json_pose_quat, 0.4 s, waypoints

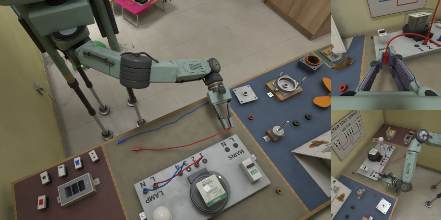R 686 476 86, 94 -6 -33, -10 -99 -13, 13. Base. Camera 958 147 836, -49 13 -86, 33 94 -4
{"arm": {"position": [0.686, 0.476, 0.086], "rotation": [0.021, -0.811, 0.079, -0.579], "gripper": 0.013}, "base": [0.000, 0.000, 0.000]}

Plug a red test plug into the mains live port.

{"arm": {"position": [0.720, 0.479, 0.084], "rotation": [0.022, -0.753, -0.029, -0.657], "gripper": 0.000}}
